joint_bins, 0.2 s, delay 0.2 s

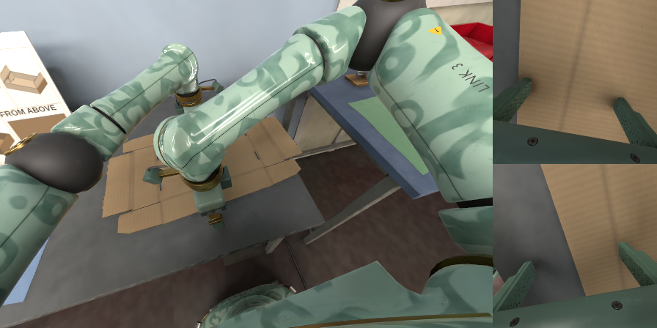R joints 124 10 -106 118 119 -85 40, 407 6 27, 4 1 -100, 100 1 4, 110. L joints 98 -4 -71 46 108 -118 0, 662 5 15, 0 0 -100, -100 -6 0, 110. Torso joints 140. Base. Head -17 54. Camera 233 -21 398, 56 -17 -81, -29 -96 0

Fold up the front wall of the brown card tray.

128 128 128 128 128 128 128 255 126 133 126 143 131 125 138 255 128 128 128 128 128 128
